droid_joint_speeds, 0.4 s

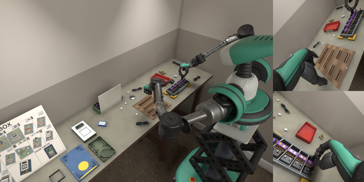R joints -36 132 25 120 54 -37 87, 520 -224 89, 4 0 -100, 100 1 4, 10, tips 15 34 124, 24 59 125, 6 59 125, -10 43 56, -22 42 51. L joints 103 76 -95 123 78 -54 21, 480 217 143, 0 0 -100, -87 50 0, 57, tips 15 3 124, 15 -95 126, 6 -43 75, -10 -40 66, -21 -39 60. Torso joints 224. Base. Camera -127 985 964, 55 -56 -62, -72 -70 0

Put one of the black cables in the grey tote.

[0.00, 0.00, 0.00, 0.00, 0.00, 0.00, 0.00, 0.81, 0.000, -0.017, 0.002, 0.000, 0.015, 0.001, 0.000, 0.017, 0.002, 0.000, 0.000, 0.000, 0.000, 0.000, 0.000, 0.00, 0.00, 0.00, 0.00, 0.00, 0.00, 0.00, 0.69, 0.000, -0.040, 0.000, 0.000, 0.033, 0.001, 0.000, 0.000, 0.000, 0.000, 0.000, 0.000, 0.000, 0.000, 0.000, 0.000, 0.000, 0.000, 0.000]
